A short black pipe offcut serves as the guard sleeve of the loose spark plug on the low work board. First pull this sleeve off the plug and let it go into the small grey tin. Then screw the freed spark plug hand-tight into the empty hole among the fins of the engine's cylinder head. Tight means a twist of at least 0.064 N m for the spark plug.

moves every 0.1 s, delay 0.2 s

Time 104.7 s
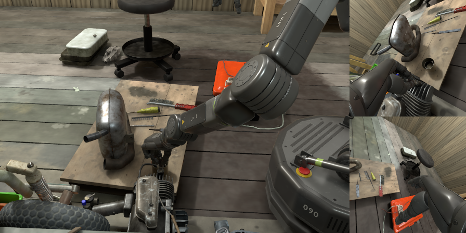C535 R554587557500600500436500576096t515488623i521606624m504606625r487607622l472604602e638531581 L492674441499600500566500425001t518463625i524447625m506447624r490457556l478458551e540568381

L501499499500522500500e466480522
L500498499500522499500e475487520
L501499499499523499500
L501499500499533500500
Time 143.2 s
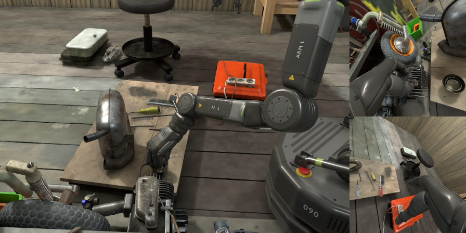C535 R554587557500600500436500576096t515488623i521606624m504606625r487607622l472604602e638531581 L492675440500600500574499568013t515467624i524439625m506439625r490458564l479461559e570601405

L499499504499440500500e475507566
L498498503499440501500r500501501e467498561
L499498504499453501500
L499497504499475500500
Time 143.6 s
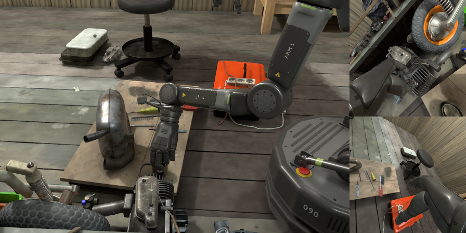C535 R554587557500600500436500576096t515488623i521606624m504606625r487607622l472604602e638531581 L493675440500600500510500600014t514468625i524439625m506439625r490459565l479461559e563605430

L500498502500493500500
L499498501
hold
Lt500497500i500501500m500502500
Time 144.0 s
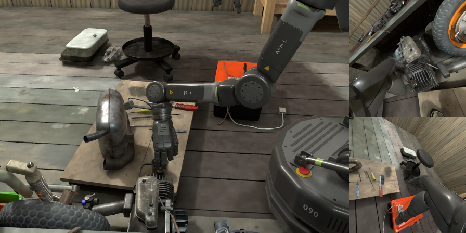C535 R554587557500600500436500576096t515488623i521606624m504606625r487607622l472604602e638531581 L492675441500600500487500599013t515467624i524439625m506439625r490460566l479461559e559604436

L499498501500501500500t500495500i500504500m500505500
L500498500500503500500t500495500
L500498500500506500500i500504500m500505500
L500499499500511500500t501500500i500504501m500505500
L500499499500521500500i500504501m500501500
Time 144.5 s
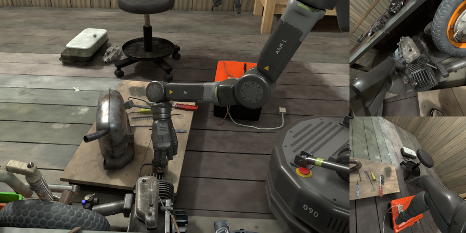C535 R554587557500600500436500576096t515488623i521606624m504606625r487607622l472604602e638531581 L492675441500600500490500599006t515464625i524443625m506443625r490460566l479461559e559604435

L501499499500531500500i500506500
L500499500500544501500t500493498i499502499m500502499
L500499500500553501500t500488497i499502498m500505498r500500498l500499498
L501499500500558500500t500486496i499502498m499506498r500500497l501500497e515489437
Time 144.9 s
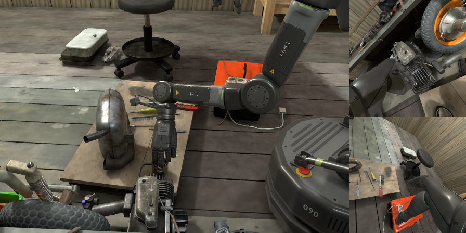C535 R554587557500600500436500576096t515488623i521606624m504606625r487607622l472604602e638531581 L492675441500600500523500597004t516465625i524447626m507445626r490460566l479461559e566605425

L501499499500559500500m499506497l501499497
L500499499500560500500t498487495r500500497l501499498
L500499499500560500500r500500497l500500498e484463438
L500499499501560500500t496488496l500500498
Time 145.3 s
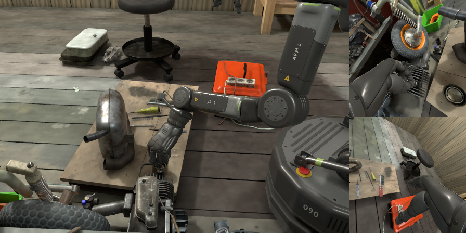C535 R554587557500600500436500576096t515488623i521606624m504606625r487607622l472604602e638531581 L492675441500600499586500551001t518463625i524447625m506446625r490460563l479460556e569599400

L500499499501561500500r500500497l500500498
L500499499501561500500e443443470
L500500500501559500500t496488496r500499497l500499498
L500499499501550500500
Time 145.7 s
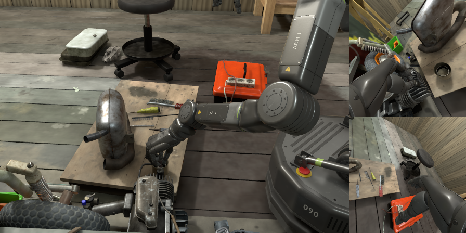C535 R554587557500600500436500576096t515488623i521606624m504606625r487607622l472604602e638531581 L493675441500600499592500460001t517463625i524448625m506445625r491460559l479460553e554579382

L499499499501540500500
L498499499500535500500i499501500r499499499l500499499
L498498499500539500500e465483525
L498498499500547500500
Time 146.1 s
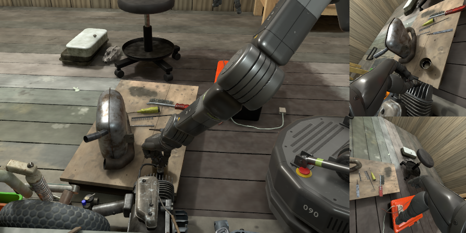C535 R554587557500600500436500576096t515488623i521606624m504606625r487607622l472604602e638531581 L493675441500600500557500418001t516463625i523448624m506445625r491459557l478459552e532563386

L498498499500554500500t496488495i500501499r500499499
L498499499500558500500
L498499500499560500500
L498499500499560500500
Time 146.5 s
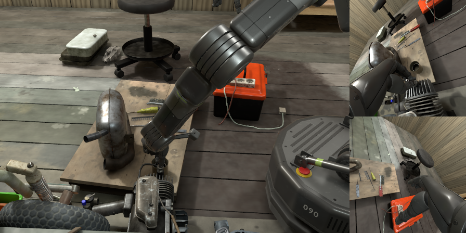C535 R554587557500600500436500576096t515488623i521606624m504606625r487607622l472604602e638531581 L493675441500600501493501400001t516462624i523447625m506445625r490458556l478458551e524563397

L498498500499549500500
L498498501499527500500
hold
Lt496490497i500501500
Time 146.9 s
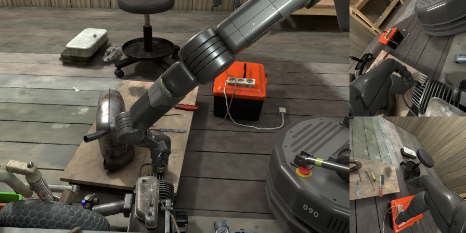C535 R554587557500600500436500576096t515488623i521606624m504606625r487607622l472604602e638531581 L492675440500600501428501430001t515462624i523447625m506444626r490457556l478458551e521570413

Lt496489497
L499498501t497491497m500506497
L499498501500496501500t499497499i500501500m500502499
L500498501500490501500t500501500i500500499m500500499
L500498501500479500500t500502500i500499500m500499500
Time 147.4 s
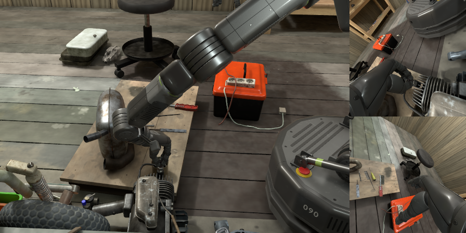C535 R554587557500600500436500576096t515488623i521606624m504606625r487607622l472604602e638531581 L492675440500600500426500432001t516462624i524447625m506444626r490457556l478458551e521570413

L500499501500468500500t500502500i500498500m500498500
L500499500500456500500t500502499i500497500m500497500
L500498500500446501500t500503499i500497499m500497500
L500498500501442501500i499497499
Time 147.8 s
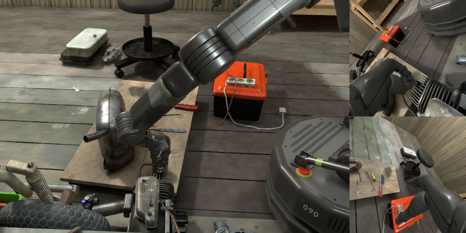C535 R554587557500600500436500576096t515488623i521606624m504606625r487607622l472604602e638531581 L492675441500600500461500408007t516465624i524444625m506442625r490457556l478458551e523566402

L501498500501441501500t500501500i499498500
L501499500500448500500i500498501m500499500r500501501l500501501
L502499500500456500500r500502503l500500503
L501499500500461500500r500503503l500500503
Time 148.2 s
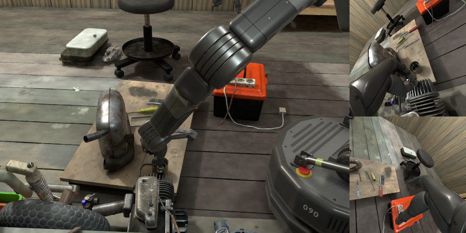C535 R554587557500600500436500576096t515488623i521606624m504606625r487607622l472604602e638531581 L492675441500600500537500407011t516467624i523441625m506439625r490458556l478459551e529562389

L502500500500461500500t500499500i500499500r500502503
L501499500500458501500r500500502l500500502
L501499499499453501500r500500502
L499498498499448501500t499500500r500500502
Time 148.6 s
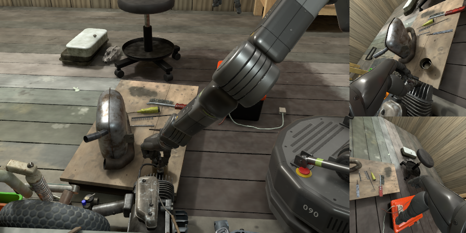C535 R554587557500600500436500576096t515488623i521606624m504606625r487607622l472604602e638531581 L492675441501600500576499436012t516467624i524440625m506439625r490461560l478459554e545572381

L499499500499444501500r500500502l500500501
L500500500500441501500r500500502l501502503
L500499502500440501500r500499504l501502504
L500499502499440501500r500500502e514537568
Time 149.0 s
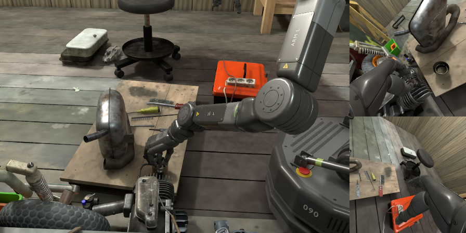C535 R554587557500600500436500576096t515488623i521606624m504606625r487607622l472604602e638531581 L492675440501600500600499503012t515467624i524440625m506439625r490460562l478459556e567593391

L500499503499440500500r500500502
L499498504499439500500r500500501
L499498504499440500500t501500500
L498498504499441501500e468500563
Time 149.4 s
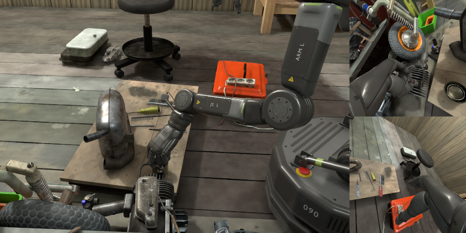C535 R554587557500600500436500576096t515488623i521606624m504606625r487607622l472604602e638531581 L493675440501600501564499577013t514467624i524440625m506439625r490460565l479461560e570605417

L499498503499447501500
L499498503499466500500t501499500
L499498503
hold
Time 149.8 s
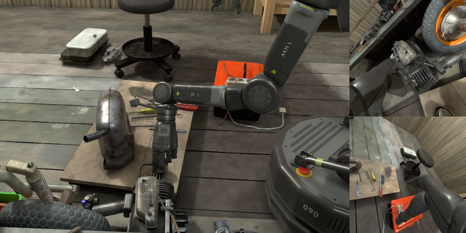C535 R554587557500600500436500576096t515488623i521606624m504606625r487607622l472604602e638531581 L493675440500600500492500600014t515468624i524440625m506439625r490460566l479461560e560604437

hold
Li500499500m500501500
Lt500495500i500504500m500505500
L500499501500502500500
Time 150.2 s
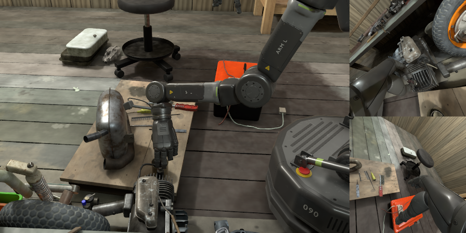C535 R554587557500600500436500576096t515488623i521606624m504606625r487607622l472604602e638531581 L492675441500600500487500599013t515467624i524440625m506439625r490460566l479461560e559604438

L500499501500506500500i500504500m500505500
L500499500500512500500t500501500i500504500m500505500
L501498499500521501500i500504501m500501500
L500499499500531501500i500505500
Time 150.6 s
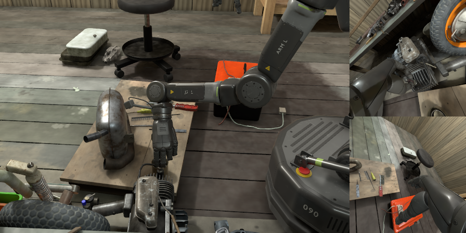C535 R554587557500600500436500576096t515488623i521606624m504606625r487607622l472604602e638531581 L492675441501600500495500600005t515464625i524444625m506444626r490460566l479461560e560604436

L500499500500544500500t500496499i500501499m500502499
L500499500500553500500t500492498i499501498m500505498r500499499l500500499e520498445
L501499499500559500500t500491498i499501499r500500497l501500497
L501499499501560500500i499502499
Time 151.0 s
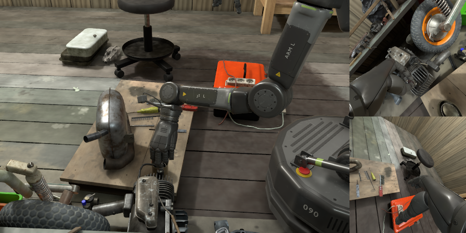C535 R554587557500600500436500576096t515488623i521606624m504606625r487607622l472604602e638531581 L492675441500600499558500582002t516464624i524447625m506446625r490460565l479461559e569605421

L501499499501561500500t499491497i499503499m500504498r500500497l501500497e498473434
L500499499501560500500t498490497i499504499m500505498r500500497
L500499499500560500500t498489496i499504498m500506497r500500497l500500498e470456443
L500499499501560500500r500500497l500500498
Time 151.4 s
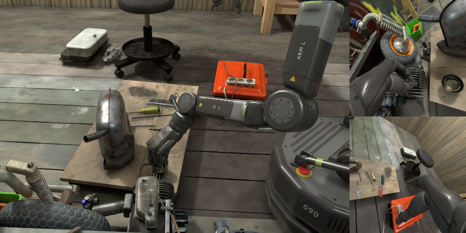C535 R554587557500600500436500576096t515488623i521606624m504606625r487607622l472604602e638531581 L492675441500600500598500522002t517463624i523447625m506446626r490460562l479460556e568596395

L500499500501559500500r500500497l500500498e441443468
L501499500501557500500l500499498
L500499499501549500500t498491497i500502500r500499498l500499498
L500499499501538500500t499490497l500499498
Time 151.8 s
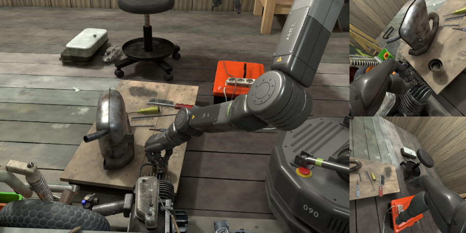C535 R554587557500600500436500576096t515488623i521606624m504606625r487607622l472604602e638531581 L493675441500600499576500435002t516463624i523448624m506445625r491460558l479460553e547574381

L499498499501532500500t499489496
L499498499500533500500i499502499r499499499l500499499e466482524
L499498499500543500500
L499498500500552500500
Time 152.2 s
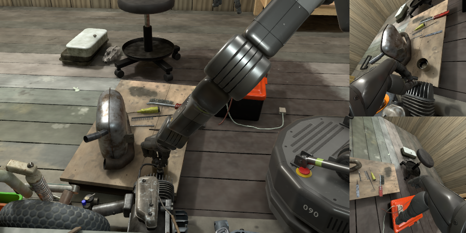C535 R554587557500600500436500576096t515488623i521606624m504606625r487607622l472604602e638531581 L492675441499600500543501410002t516464624i524448625m506446625r490459557l478459551e530562388

L499498500499557500500t498489497m499507497r500498499e484513535
L499499500499559500500
L499499500499560500500
L499499500499554500500t497491496i499504498
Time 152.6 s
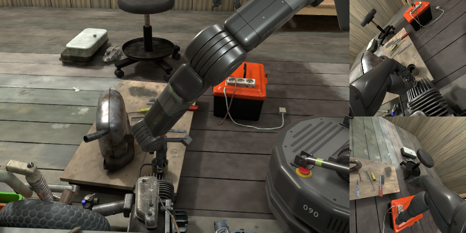C535 R554587557500600500436500576096t515488623i521606624m504606625r487607622l472604602e638531581 L492675441500600501469501405001t517462624i523446625m506445626r490457556l478458551e523565401

L499498501499535500500
L499498501499514500500
hold
hold
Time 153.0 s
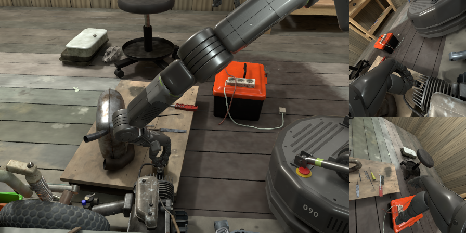C535 R554587557500600500436500576096t515488623i521606624m504606625r487607622l472604602e638531581 L492675440501600500426501433001t516462624i523446625m505445626r490457556l478458551e521571414

Lt497492498i499504499
L500499501499494501500t499496499i500502499m500504498
L500499501499488501500t501500500i500500499m500499500
L500499501500477501500t500501500i500499500
